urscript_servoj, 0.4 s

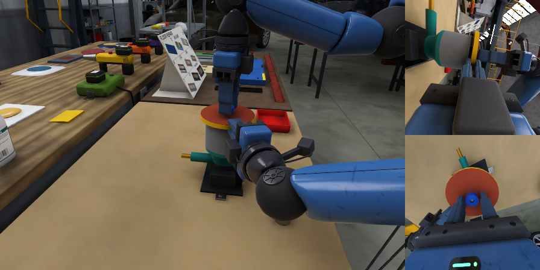R joints -20 18 90 0 -108 -161, 511 -56 193, 0 0 -100, 2 -100 0, 37. L joints -7 -7 74 108 -53 -29, 476 -2 168, 56 -83 0, 0 0 100, 10. Torso joints 845. Base. Camera 336 523 416, 34 -83 -44, -92 -39 1
servoj([-0.3546, 0.3109, 1.5698, 0.0011, -1.8848, -2.8051]) # right
rq_move(155) # right
servoj([-0.1186, -0.1176, 1.2928, 1.8916, -0.9260, -0.5038]) # left
rq_move(227) # left
set_torso([0.845])
set_base([0.000, 0.000, 0.0000])

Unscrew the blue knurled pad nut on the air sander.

servoj([-0.3536, 0.3112, 1.5686, 0.0037, -1.8822, -2.1055]) # right
rq_move(255) # left
